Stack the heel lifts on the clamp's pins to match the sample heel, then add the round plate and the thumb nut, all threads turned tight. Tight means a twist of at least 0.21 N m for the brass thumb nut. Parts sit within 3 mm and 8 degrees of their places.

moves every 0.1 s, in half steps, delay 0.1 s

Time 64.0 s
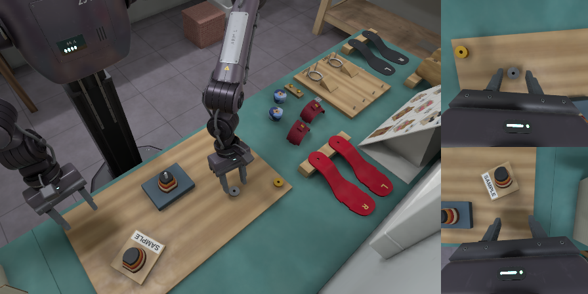C554 R418664320525593475429500430060e338560327 L514685351518593469413500451049e518583436

L502520504
L502528504
L501532502
L499528503
L499518503
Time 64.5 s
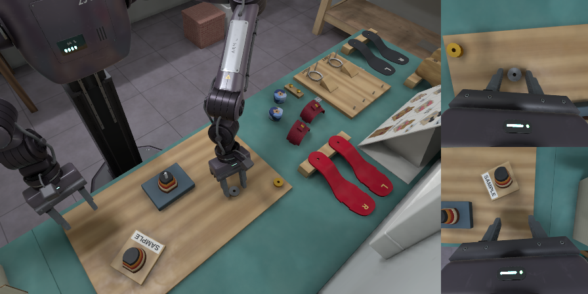C554 R418664320525593475429500430060e338560327 L514693352518593469413500451049e517587435

L499508503500500500473
L499502503
hold
hold
hold
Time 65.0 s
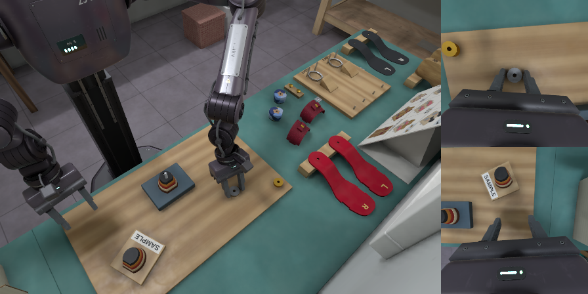C554 R418664320525593475429500430060e338560327 L514694352518593469413500451030e517587435

hold
L501496502
L501488502
L496474502
L490448502500502500500
L478424504500504500500
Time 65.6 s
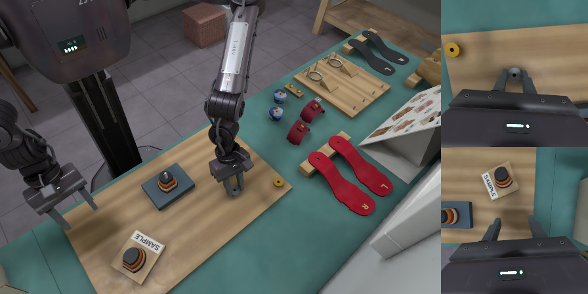C554 R418664320525593475429500430060e338560327 L513688352518593469413500451030e518584436

L449408504500508500500e497452504
L417410506500512500500e491450495
L384424506500516500500e484458481
L363446509502520499500e479472464
L360470508502520499500e471480447
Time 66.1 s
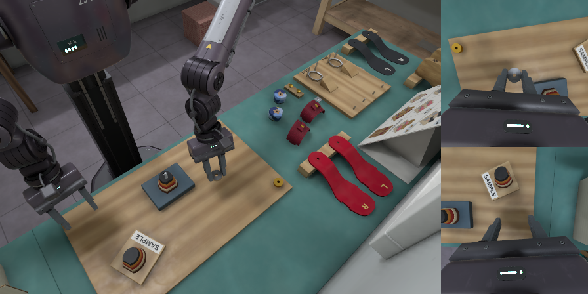C554 R418664320525593475429500430060e338560327 L492668353514593467408500461030e515573434

L371492507501518502500
L400504507501516502500
L431508508500512500500
L463510506498506501500
L486510504
